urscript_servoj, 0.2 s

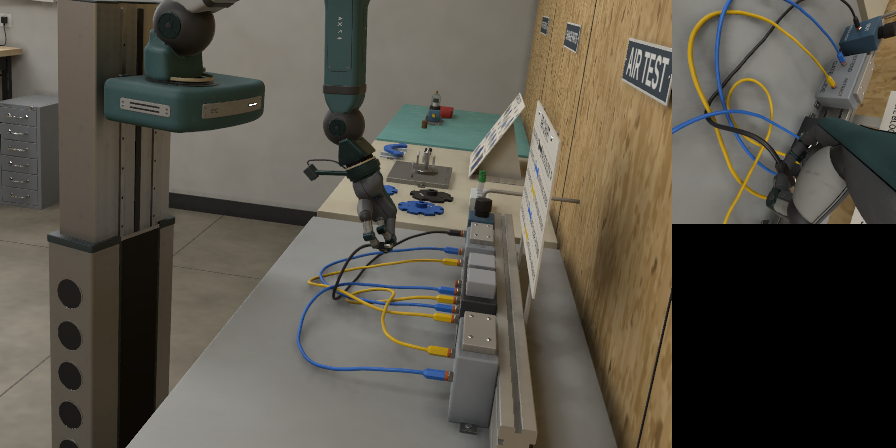R joints -5 46 130 -26 -83, 496 10 136, 40 -56 -73, 31 83 -47, 0, tips 19 36 105, 19 58 107, 5 41 64. Torso joints 857. Base. Camera 978 -1271 582, -39 88 -28, 90 43 9
servoj([-0.0956, 0.8037, 2.2645, -0.4569, -1.4490])
rq_move(255)
set_thumb([0.019, 0.036, 0.105])
set_index([0.019, 0.058, 0.107])
set_middle([0.005, 0.041, 0.064])
set_torso([0.857])
set_base([0.000, 0.000, 0.0000])

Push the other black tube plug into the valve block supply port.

servoj([-0.1691, 0.8198, 2.2120, -0.3638, -1.5343])
set_thumb([0.020, 0.055, 0.093])
set_index([0.022, 0.039, 0.095])
set_base([0.000, 0.000, 0.0002])
